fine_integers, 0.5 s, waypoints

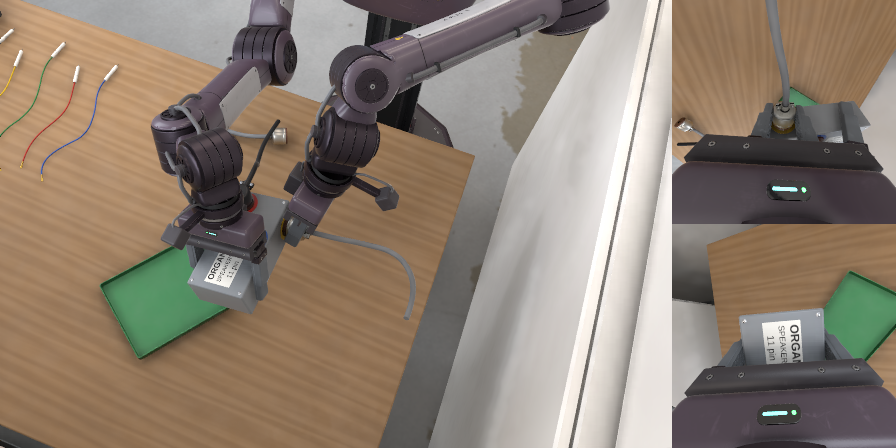R 730 -96 163, 41 20 -89, -7 -97 -25, 90. L 626 -26 181, 23 -22 -95, 96 -13 26, 30. Camera 1028 103 1053, -44 -8 -90, -28 96 5
72987,-9627,16329,-28430,1711,-5942,8995,62622,-2594,18061,21433,18244,436,3037

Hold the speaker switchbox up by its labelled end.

72958,-9845,16321,-28453,1521,-5930,7984,62571,-2514,18201,21509,18172,479,7036
